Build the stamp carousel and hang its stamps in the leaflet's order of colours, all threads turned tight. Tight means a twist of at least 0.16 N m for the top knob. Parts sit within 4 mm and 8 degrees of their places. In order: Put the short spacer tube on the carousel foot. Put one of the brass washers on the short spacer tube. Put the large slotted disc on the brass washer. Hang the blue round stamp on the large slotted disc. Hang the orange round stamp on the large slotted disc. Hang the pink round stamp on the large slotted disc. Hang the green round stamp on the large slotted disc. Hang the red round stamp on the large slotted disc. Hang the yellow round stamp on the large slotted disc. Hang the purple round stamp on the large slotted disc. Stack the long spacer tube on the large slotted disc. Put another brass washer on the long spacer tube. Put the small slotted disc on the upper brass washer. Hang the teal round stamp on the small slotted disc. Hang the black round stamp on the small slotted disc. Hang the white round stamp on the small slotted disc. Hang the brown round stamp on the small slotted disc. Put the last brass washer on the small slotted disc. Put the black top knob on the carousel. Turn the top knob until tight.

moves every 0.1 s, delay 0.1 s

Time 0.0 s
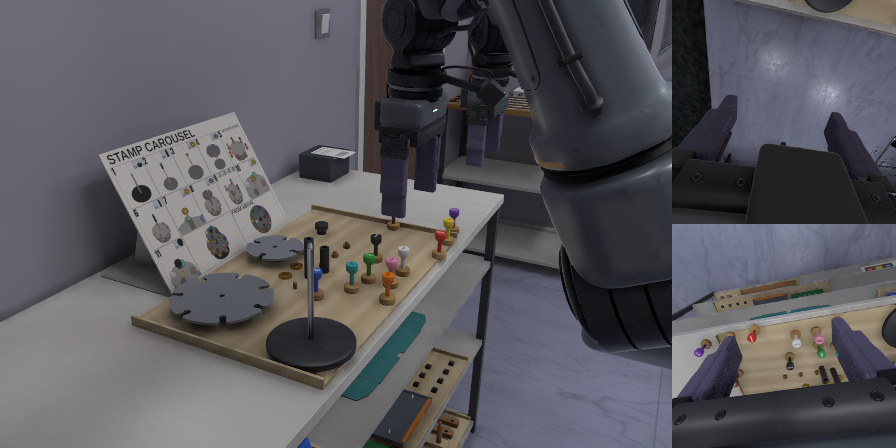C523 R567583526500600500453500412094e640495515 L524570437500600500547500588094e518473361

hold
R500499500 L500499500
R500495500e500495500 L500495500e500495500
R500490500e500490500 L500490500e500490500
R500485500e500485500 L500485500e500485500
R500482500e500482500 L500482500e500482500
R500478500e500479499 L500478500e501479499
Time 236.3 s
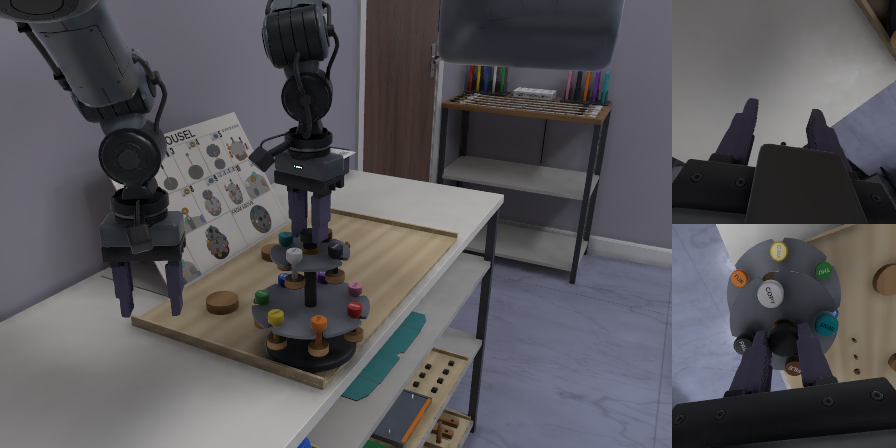C523 R491599473500600500431500572029e490490536 L440608432500600500600500508053e446497372

R501501500500551500500
R501501500501551500500
R501501500501551500500e502511504
R501501500500552500500
R501501500500551500500
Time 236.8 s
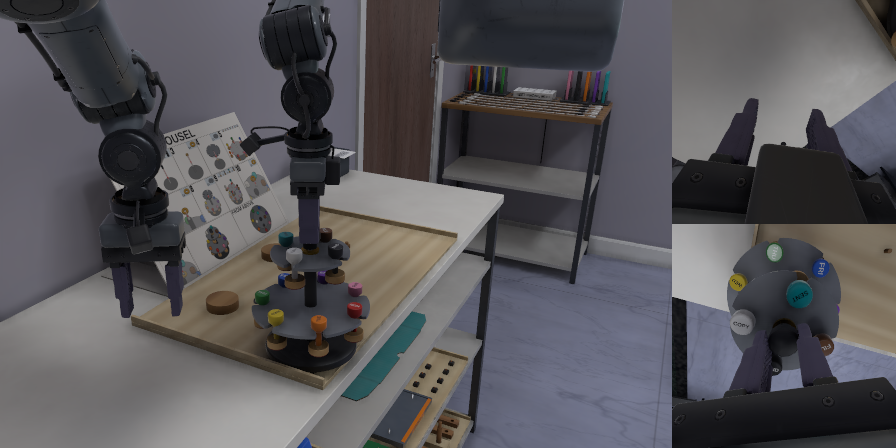C523 R491599473500600500521500598029e492498539 L440608432500600500600500508053e446497372

R501501499500551499500e502509501
R501501499500551499500e499498499
R501501499500551500500
R501501499500552500500e501505500
R501501499500552500500e499498499
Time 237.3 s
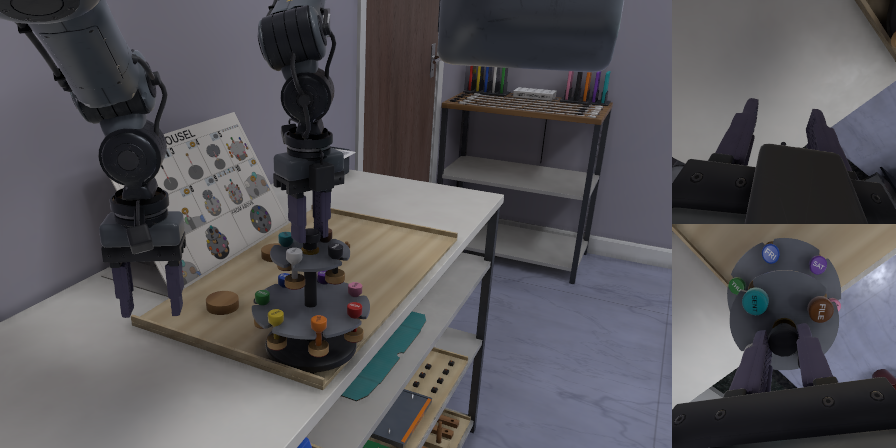C523 R491599473500600500593500537029e492500540 L440608432500600500600500508053e446497372

R501501499500551500500e499498499
R501501499500551500500e500501500
R500501499500551500500e499498499
R500501499500551500500
R500501499500546500500e502507503
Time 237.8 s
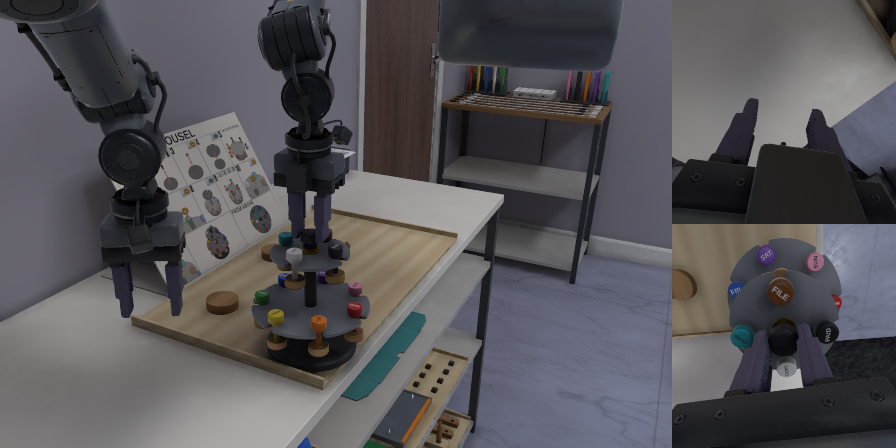C523 R491599473500600500588500452029e492499540 L440608433500600500600500508053e446497372

R500501499500539500500
R500501499500524500500
R500501499500509500500
R500501499500502500500
hold
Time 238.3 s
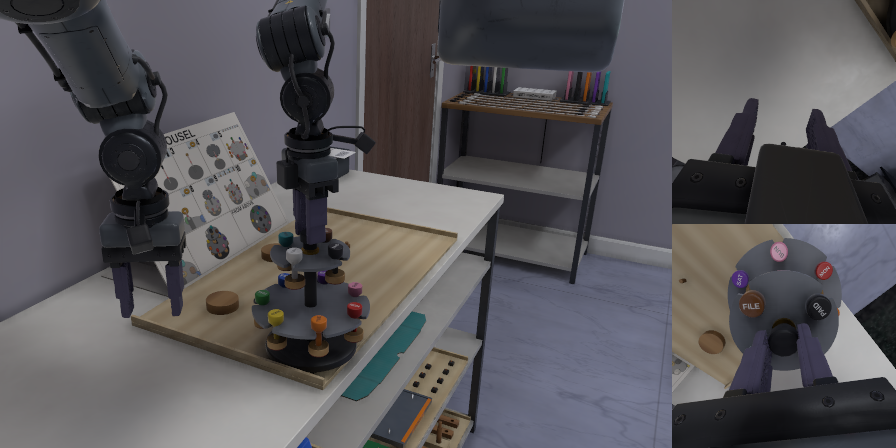C523 R491599473501600501548500412029e493502540 L440608433500600500600500508053e446497372

R500500500
hold
hold
hold
R500500499500500500510
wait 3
R500500500
hold
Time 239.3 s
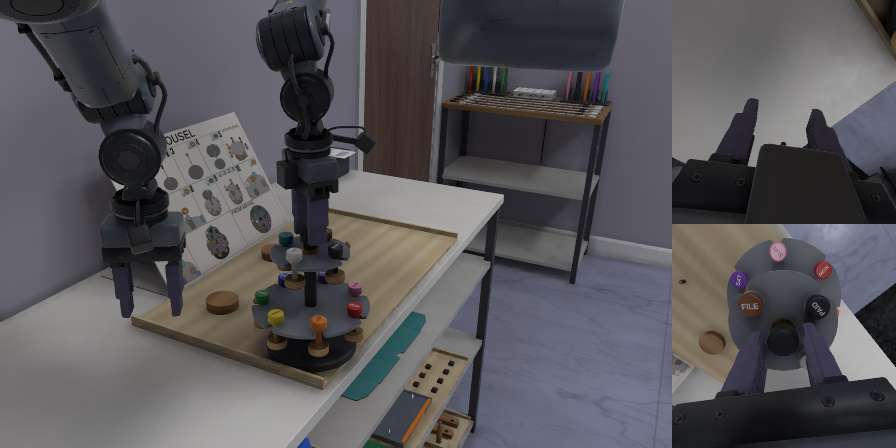C523 R491599473501600500547500412039e493502540 L440608432500600500600500508053e446497372

hold
R500500500500490500500e497490498
R500500500500475500500e494480494
R500500500500463500500
R500500500499454500500
R500500500499450500500
